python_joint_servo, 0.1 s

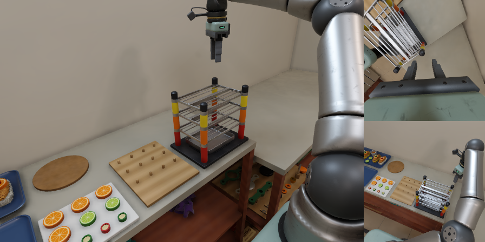R joints 66 47 86 71 -48 100 -53, 539 -222 298, 0 0 -100, 87 -50 0, 40. Torso joints 485. Base. Camera 0 391 471, 69 -55 -47, -65 -76 -5
arm.servo_j([1.152, 0.819, 1.503, 1.239, -0.831, 1.747, -0.919])
arm.gripper.move(0.040)
torso.move(0.485)
base.move(0.000, 0.000, 0.000)

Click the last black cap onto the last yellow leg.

arm.servo_j([1.086, 0.798, 1.473, 1.096, -0.828, 1.831, -0.976])
torso.move(0.486)
